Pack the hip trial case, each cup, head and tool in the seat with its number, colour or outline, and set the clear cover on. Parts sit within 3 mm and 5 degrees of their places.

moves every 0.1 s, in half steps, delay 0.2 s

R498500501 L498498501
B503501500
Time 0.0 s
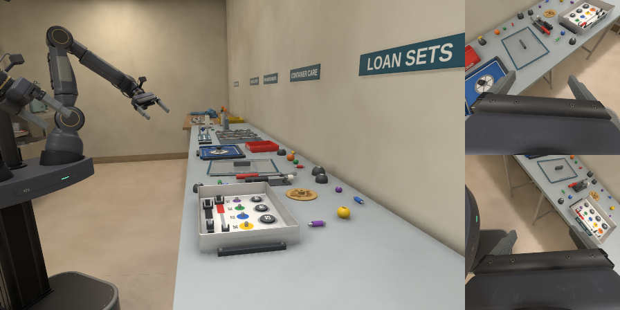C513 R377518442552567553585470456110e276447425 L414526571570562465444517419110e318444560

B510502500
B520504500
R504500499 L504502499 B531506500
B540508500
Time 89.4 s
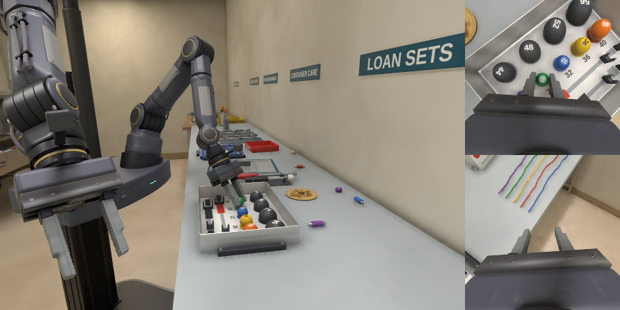C513 R457550323543579456428500430051e399453400 L504587446543584466438500421026e472469502

L498502501
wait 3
L499500503500500500510
L499500503500500500508
hold
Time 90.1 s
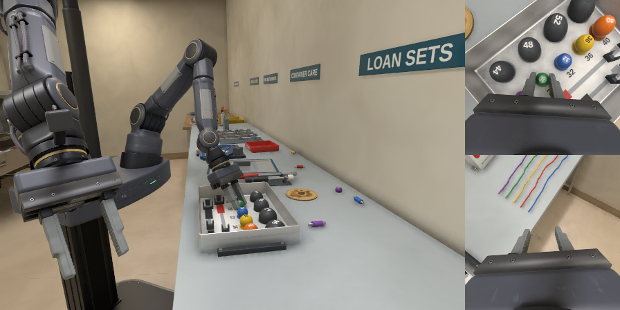C513 R457550323543579456428500430051e399453400 L504589446543584466438500421026e473470502

hold
L498496501
L498474501
L501450502
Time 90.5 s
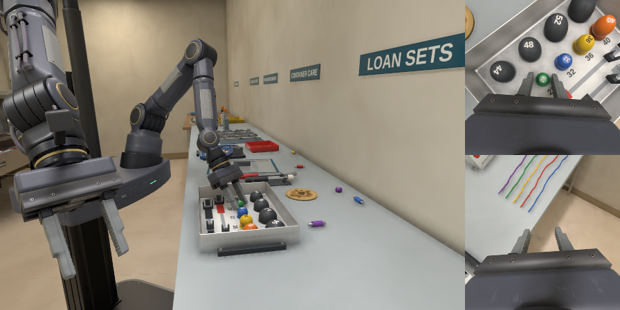C513 R457550323543579456428500430051e399453400 L504589446543584466438500421034e473470502

L507440506
L514442509
L519444510e416456462
L527454509500498500500e401470423
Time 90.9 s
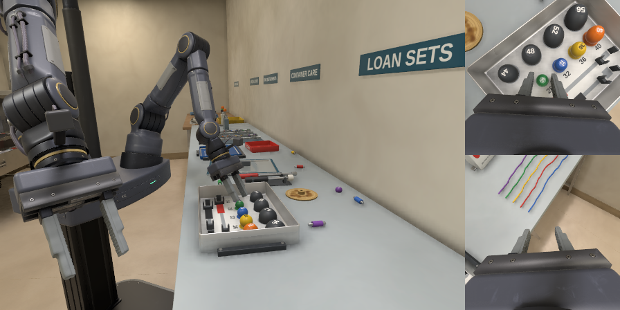C513 R457550323543579456428500430051e399453400 L506579447543584466438500421034e462461502

L536466509500494500500e416492417
L544474515499492498500e446508433
L545478521501490497500e469512454
L557482525502490499500
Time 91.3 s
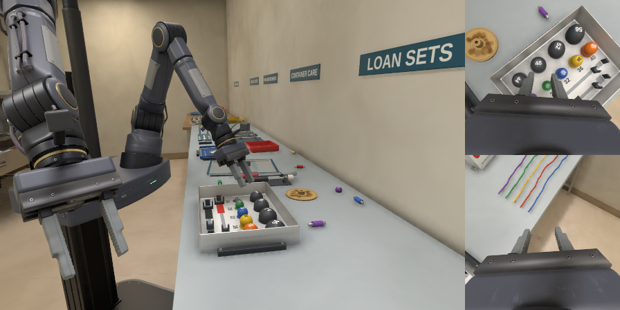C513 R457550323543579456428500430051e399453400 L512570448543584467440499420034e445457487

L581490531500488500500
L601496538500484500500
L607498542500484500500
L603498539499486498500
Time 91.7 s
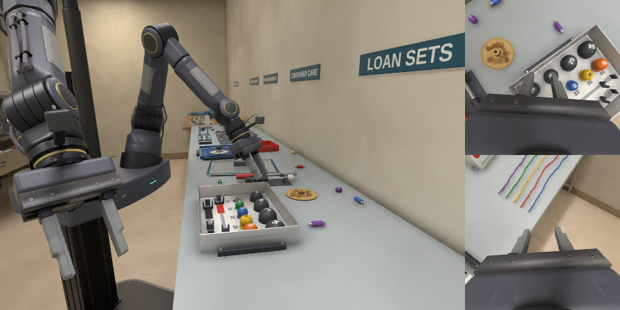C513 R457550323543579456428500430051e399453400 L528567454546584471448500415034e447463480

L603498539499486498500
L606498540500484500500
L605498538500484500500
L603498539499486498500
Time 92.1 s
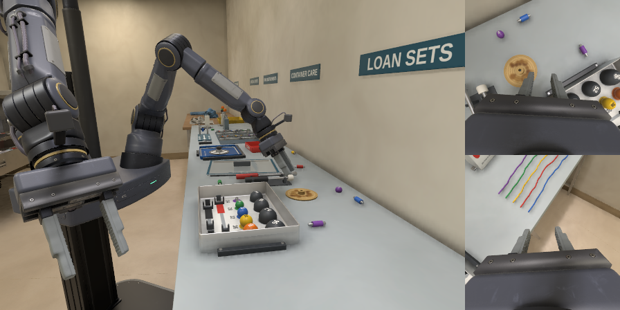C513 R457550323543579456428500430051e399453400 L551566462549584477458500409034e459474476

L603498537499486498500
L603500539499484498500
L606508540499482498500
L592522532499484498500
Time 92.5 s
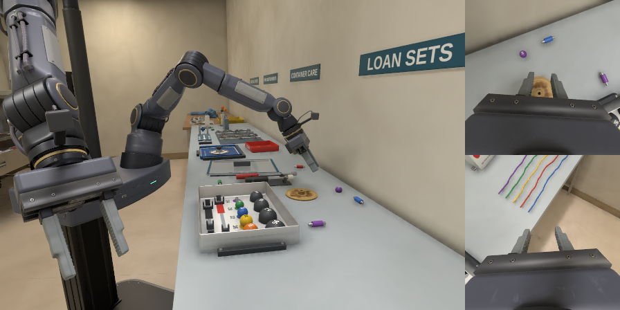C513 R457550323543579456428500430051e399453400 L575566470551584483468500405034e474490478

L567542523
L540550514
L516542507
L503526501
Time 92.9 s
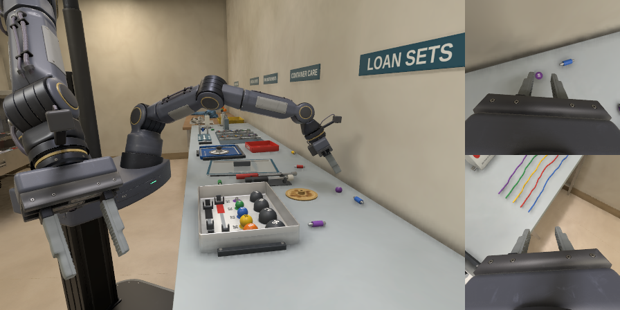C513 R457550323543579456428500430051e399453400 L592574476552584488477500403034e486507485

L498510501
hold
hold
hold
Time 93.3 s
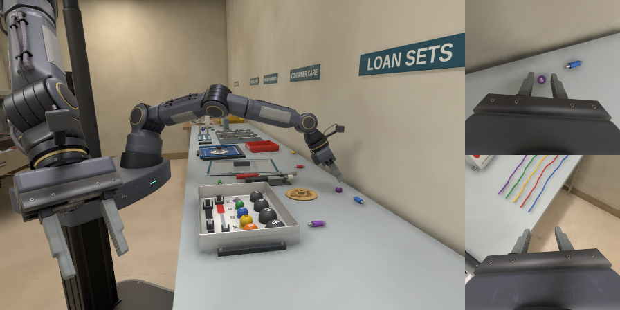C513 R457550323543579456428500430051e399453400 L594579477553584487477500403034e487509485

hold
L501512502500500500509
L503528501
L501538502
L500538500
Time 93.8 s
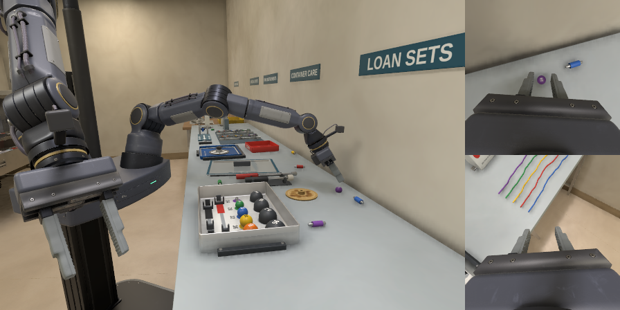C513 R457550323543579456428500430051e399453400 L594582477553584488477500403034e487511486

L498530501
L498520501
L496510501
hold
